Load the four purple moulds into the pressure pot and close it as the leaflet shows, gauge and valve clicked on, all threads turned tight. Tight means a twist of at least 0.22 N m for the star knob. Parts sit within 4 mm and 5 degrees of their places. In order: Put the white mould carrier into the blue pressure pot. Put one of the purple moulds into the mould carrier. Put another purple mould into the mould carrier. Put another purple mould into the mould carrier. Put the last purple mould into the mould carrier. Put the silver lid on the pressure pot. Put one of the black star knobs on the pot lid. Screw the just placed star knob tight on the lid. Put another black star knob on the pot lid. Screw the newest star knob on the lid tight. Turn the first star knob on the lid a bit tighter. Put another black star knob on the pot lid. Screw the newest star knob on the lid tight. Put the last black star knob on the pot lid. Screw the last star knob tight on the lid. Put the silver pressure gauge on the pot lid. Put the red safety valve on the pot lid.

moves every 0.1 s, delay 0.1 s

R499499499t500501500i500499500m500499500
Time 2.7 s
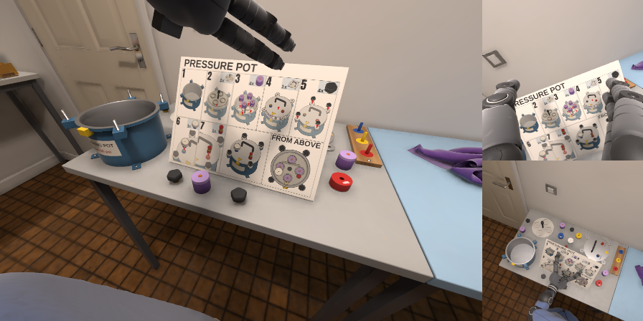C538 R498502351544530585577535447152t500408677i515590678m485590678e541420237 E538538

R499497500t500509500i500491500m500491500
R499495500t500512500i500488500m500488500
R499495500t500511499i500489499m500489499
R499497499t500508499i500490499m500490499
Rt500507500i500489500m500489500
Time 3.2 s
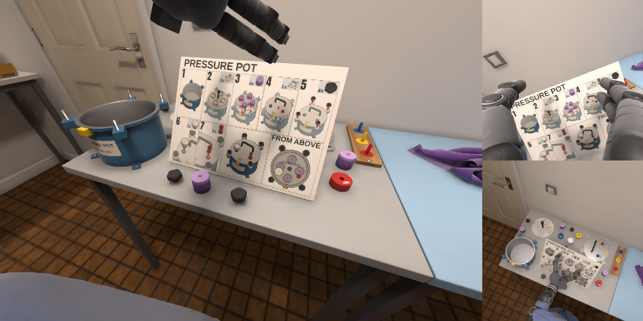C538 R498501351544530585577535447131t500422676i515575678m485575678e541420237 E538538

Rt500506500i500488500m500488500
Rt500506500i500488500m500488500
Rt500507500i500488500m500488500
Rt500508500i500488500m500488500
R498498499t500508500i500488500m500488500
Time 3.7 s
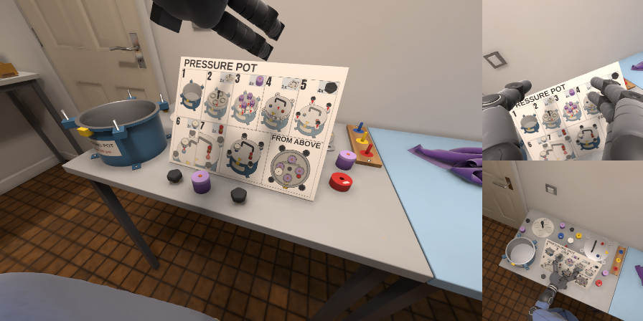C538 R498501351544530585577535447105t500431677i515559678m485559678e541419237 E538538

Rt500509500i500488500m500488500
Rt500509500i500488500m500488500
Rt500510500i500488500m500488500
Rt500510500i500488500m500488500
Rt500510500i500488500m500488500
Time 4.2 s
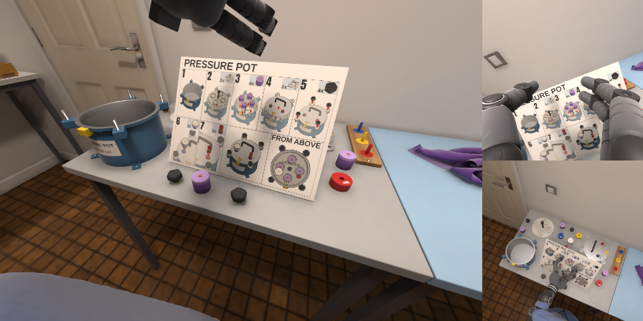C538 R498500351544530585577535447070t500447677i515539678m485539678e541419237 E538538

Rt500512500i500495500m500495500
Rt500512500i500495500m500495500
Rt500512500
Rt500501500i500499500m500499500
R498497500t500509498i500491498m500491498
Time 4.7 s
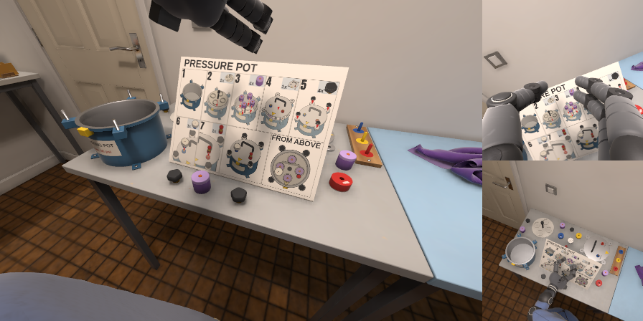C538 R498500351544530585577535447046t500462677i515531678m485531678e541419237 E538538

R498493500t500505500i500499500m500499500e499493499
R499488499t500510498i500494499m500494499e499487499
R499483499t500501501i500503501m500503501e500482500
R499481499e501481500
R499477500t500498501e502479499
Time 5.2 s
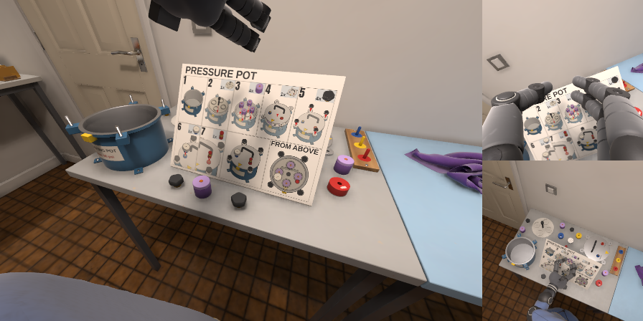C538 R498500351544530585577535447036t500469676i515528678m485528678e541420236 E538538

R499473500e503479498
R499475500i500501500m500501500e502479499
R499477499e501479500
R498478499e500479500
R498478499e501479500
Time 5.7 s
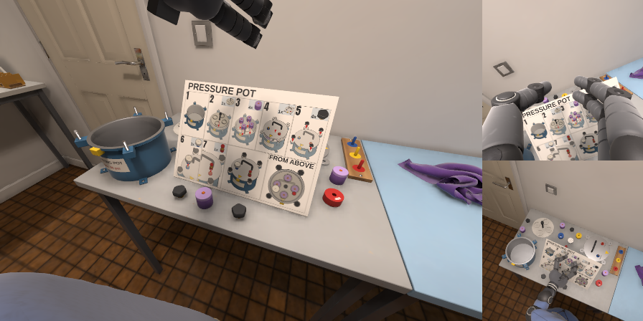C538 R498498351544530585577535447040t500468677i515530678m485530678e542419235 E538538

R499480500e500479501
R499479500e500479500
R499479500e500479500
R499477499e501479500
R499478499e501479501
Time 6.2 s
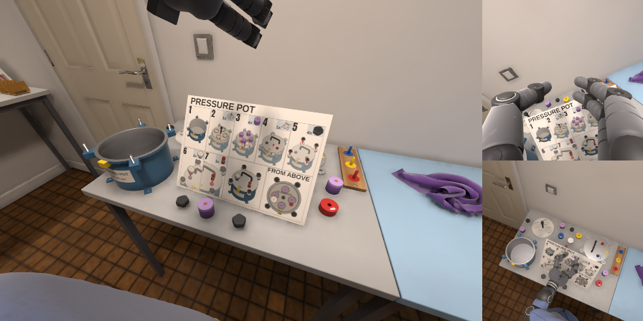C538 R498498351544530585577535447040t500468677i515530678m485530678e542419235 E538538

R498479499e500479501
R498478500e500479500
R499478500e500479500
R499479499e500479500
R499479499e500479500
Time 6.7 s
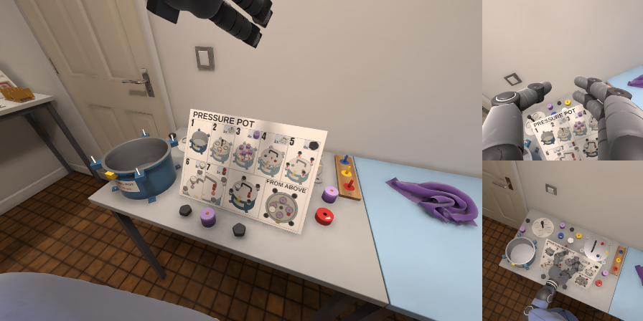C538 R498499351544530585577535447040t500468677i515530678m485530678e542419236 E538538

R498479499e500479500
R499478500e501479500
R499479500e500479501
R499479499e500479501
R498479499e500479501
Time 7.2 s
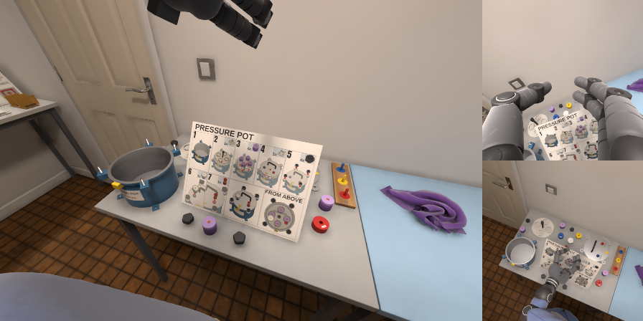C538 R498499351545530584577535447040t500468677i515530678m485530678e542420236 E538538

R498477499e501479500
R498478500e500479500
R499479500e500479500
R499479499e501479500
R499478499e501479500
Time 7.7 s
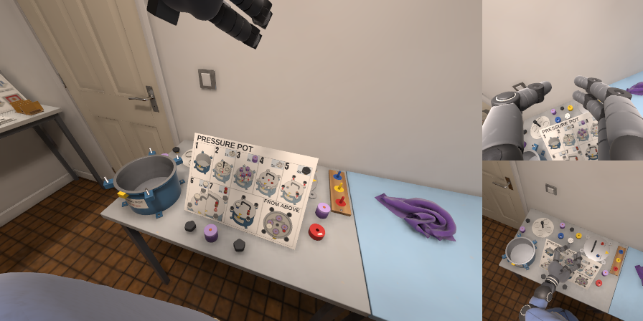C538 R498499351544530585577535447040t500468677i515530678m485530678e542419236 E538538

R498478499e500479500
R498480500e499479501
R498484500e498479503
R499488499e499484503
R499492499e500491501
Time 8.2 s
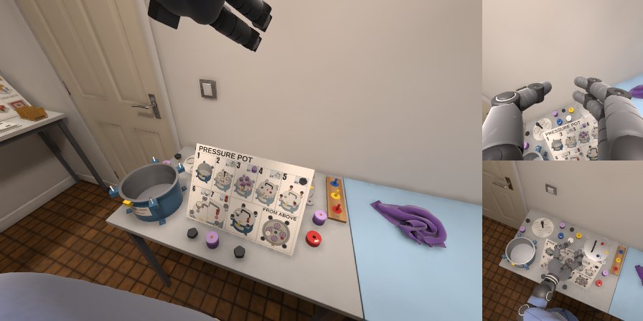C538 R498500351544530585577535447040t500468677i515530678m485530678e541419236 E538538

Re500497500
hold
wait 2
R498498500
R498495500e501496500
R498490499e501491500
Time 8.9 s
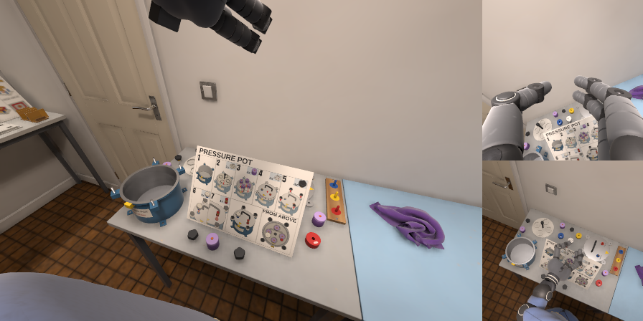C538 R498500351544530585577535447040t500468677i515530678m485530678e541419236 E538538

R499486499e501486500
R499482499e500482500
R499478499e501479500
R498475499e502478500
R498472500e503478498
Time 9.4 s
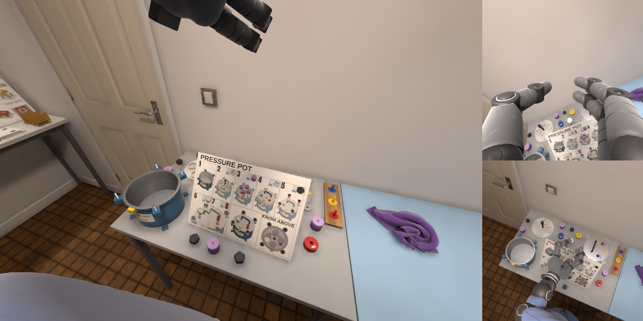C538 R498500351544530585577535447040t500468677i515530678m485530678e541419236 E538538

R499474500e502479499
R499478499e501479500
R498479499e500479500
R498478499e500479500
R498477499e501479500
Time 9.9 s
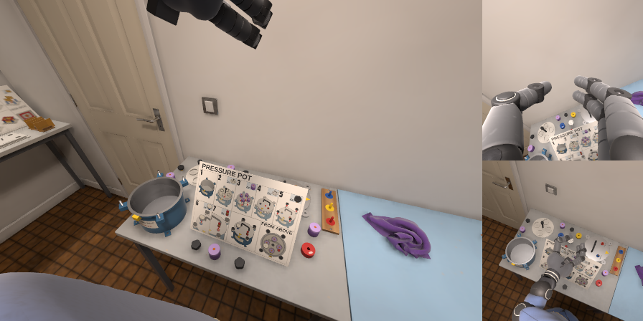C538 R498499351544530585577535447040t500468677i515530678m485530678e542419235 E538538

R499478500e501479500
R499480500e500479501
R498479499e500479501
R498478499e500479500
R498478499e500479500
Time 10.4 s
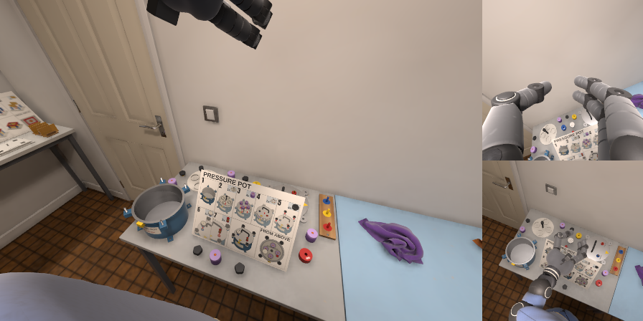C538 R498499351544530585577535447040t500468677i515530678m485530678e542419235 E538538

R499478499e501479500
R498478500e501479500
R498479500e500479501
R498478499e500479500
R498479499e501479500
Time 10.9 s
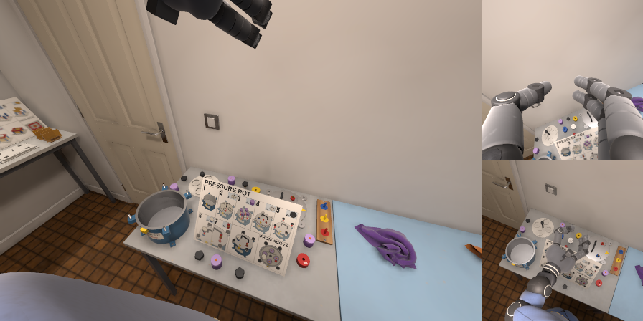C538 R498499351544530585577535447040t500468677i515530678m485530678e542419235 E538538

R499478499e501479500
R499478499e501479500
R498479499e500479501
R498478500e500479501
R498478500e500479500
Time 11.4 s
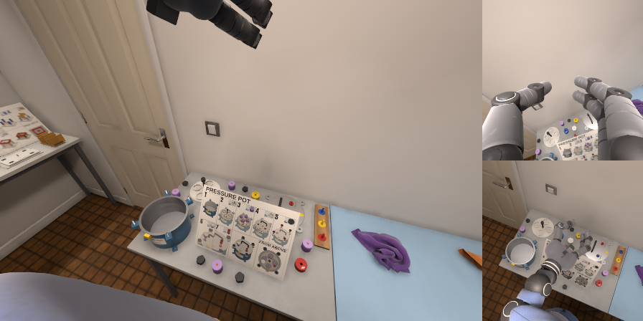C538 R498499351544530585577535447040t500468677i515530678m485530678e542420236 E538538

R498478499e501479500
R498479499e500479500
R499479499e500479501
R499478499e501479501
R498479499e500479501
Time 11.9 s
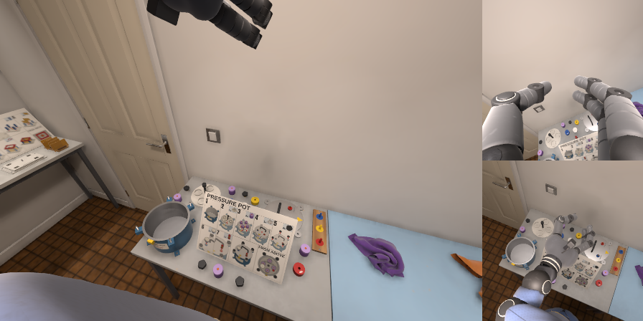C538 R498499351545530585577535447040t500468677i515530678m485530678e542419236 E538538

R498482500e499479501
R498486500e498481502
R498490499e499487502
R498495499
hold
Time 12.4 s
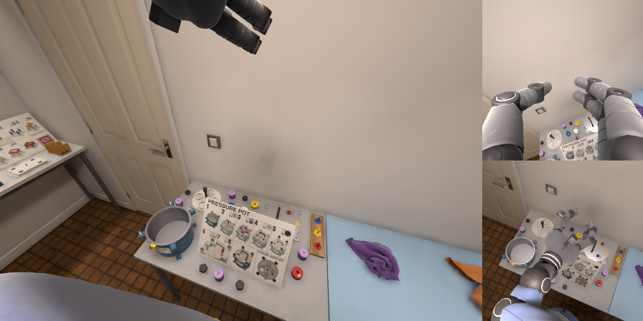C538 R498501351544530585577535447040t500468677i515530678m485530678e541419236 E538538

hold
hold
hold
hold
B499502501
B496507502
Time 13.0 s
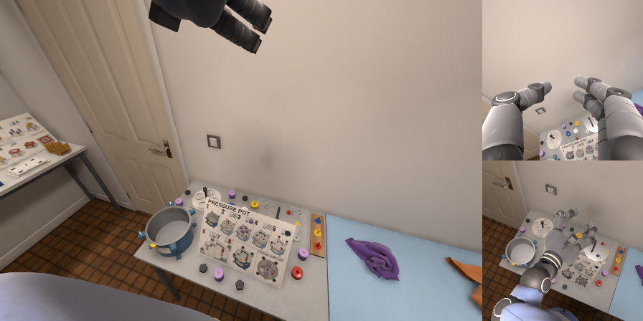C538 R498500351544530585577535447040t500468677i515530678m485530678e541419236 E538538

B493514504
B489521506
B485527507
B482533509
B479539511
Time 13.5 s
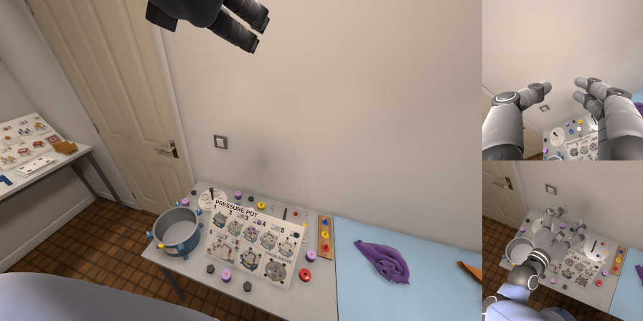C538 R497500351544530585577535447040t500468677i515530678m485530678e537419237 E538538

B476545513
B474550514
B471554515
B469557516
B467560517
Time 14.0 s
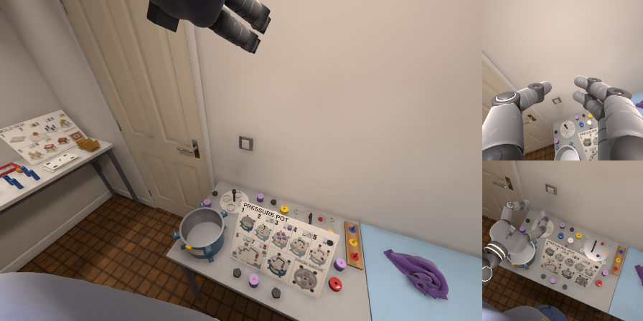C538 R497500351544530585577535447040t500468677i515530678m485530678e536419237 E538538

B466563518
B465565518
B465565518
B465565518
B465565518
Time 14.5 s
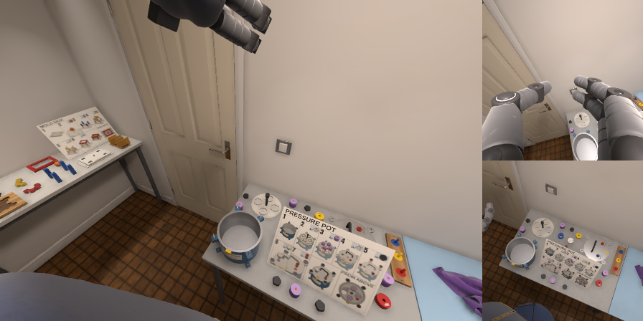C538 R498500351545530585577535447040t500468677i515530678m485530678e537419237 E538538

B466563518
B467561517
B468558516
B470555515
B473551514
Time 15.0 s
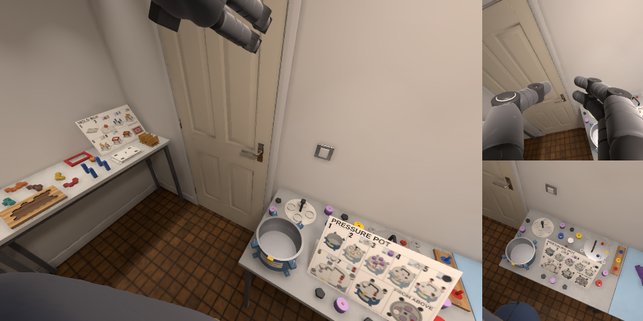C538 R498500351545530584577535447040t500468677i515530678m485530678e538419237 E538538

B476546513
B478540512
B481535510
B485529508
B488522506
